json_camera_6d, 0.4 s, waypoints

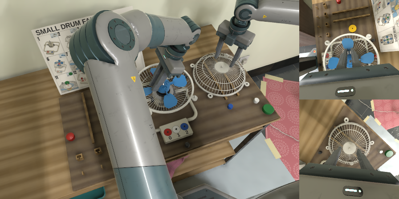R 325 -174 938, 2 51 86, 75 56 -35, 64. L 18 -53 842, -36 59 72, -33 -80 50, 16. Base. Camera 849, -2 -51 -86
{"right": {"position": [0.325, -0.174, 0.938], "rotation": [0.656, -0.656, 0.373, 0.754, 0.556, -0.348], "gripper": 0.064}, "left": {"position": [0.018, -0.053, 0.842], "rotation": [-0.876, 0.058, -0.479, -0.326, -0.803, 0.499], "gripper": 0.016}, "base": [0.000, 0.000, 0.000]}

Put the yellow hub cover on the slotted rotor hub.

{"right": {"position": [0.325, -0.174, 0.937], "rotation": [0.656, -0.656, 0.373, 0.754, 0.556, -0.349], "gripper": 0.064}, "left": {"position": [0.015, -0.062, 0.828], "rotation": [-0.876, 0.058, -0.479, -0.326, -0.803, 0.499], "gripper": 0.016}, "base": [0.000, 0.000, 0.000]}
